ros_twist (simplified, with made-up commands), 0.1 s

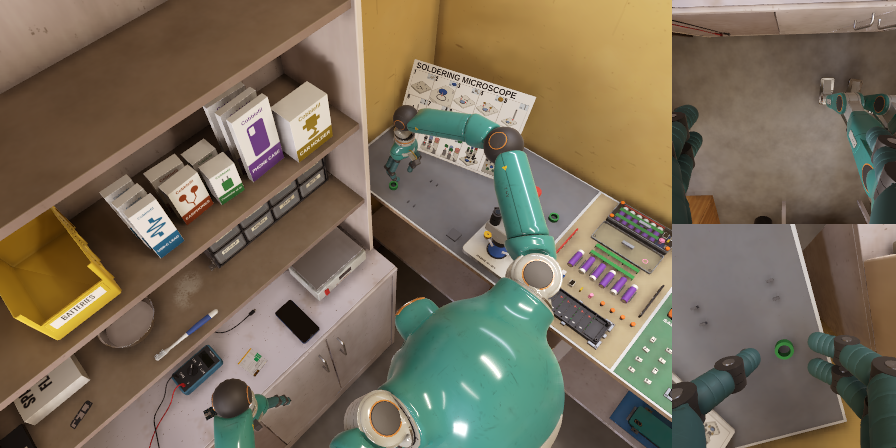R 571 -358 139, -1 2 -100, 19 98 2, 37, tips 0 -27 145, 12 26 146, -12 26 147. L 223 421 205, 0 0 -100, 0 -100 0, 126, tips 0 75 145, 12 -74 147, -12 -74 147. Base. Camera -118 340 1350, 47 -29 -84, -63 -77 -9

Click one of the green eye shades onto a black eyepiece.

right_twist: {linear: {x: 0.109, y: -0.034, z: -0.175}, angular: {x: 0.00, y: -0.03, z: -0.49}}
right_gripper: {position: 0.037}
right_thumb: {thumb_x: 0.000, thumb_y: 0.000, thumb_z: 0.000}
right_index: {index_x: 0.000, index_y: 0.000, index_z: 0.000}
right_middle: {middle_x: 0.000, middle_y: 0.000, middle_z: 0.000}
left_twist: {linear: {x: 0.000, y: 0.000, z: 0.000}, angular: {x: 0.00, y: 0.00, z: 0.00}}
left_gripper: {position: 0.126}
left_thumb: {thumb_x: 0.000, thumb_y: 0.000, thumb_z: 0.000}
left_index: {index_x: 0.000, index_y: 0.000, index_z: 0.000}
left_middle: {middle_x: 0.000, middle_y: 0.000, middle_z: 0.000}
cmd_vel: {linear: {x: 0.000, y: 0.000}, angular: {z: 0.00}}
